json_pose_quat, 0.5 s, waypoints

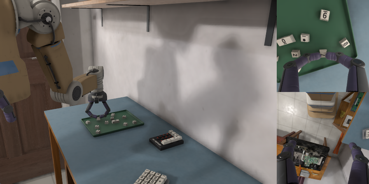R 283 26 336, 0 0 -100, 0 100 0, 126, tips 0 -74 146, 0 74 147. L -182 603 17, 0 0 -100, -58 -82 0, 9, tips 0 14 130, 0 -12 131. Base. Camera 740 -11 514, -68 66 -31, 70 72 0
{"right": {"position": [0.283, 0.026, 0.336], "rotation": [0.001, 0.000, -1.000, 0.001], "gripper": 0.126, "thumb": [0.000, -0.074, 0.146], "index": [0.000, 0.074, 0.147]}, "left": {"position": [-0.182, 0.603, 0.017], "rotation": [0.002, 0.953, -0.303, -0.001], "gripper": 0.009, "thumb": [0.000, 0.014, 0.130], "index": [0.000, -0.012, 0.131]}, "base": [0.000, 0.000, 0.000]}

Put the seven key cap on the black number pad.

{"left": {"position": [-0.070, 0.641, 0.052], "rotation": [0.002, 0.969, -0.248, 0.000], "gripper": 0.000, "thumb": [0.000, 0.006, 0.125], "index": [0.000, 0.000, 0.124]}, "base": [0.000, 0.000, -0.001]}
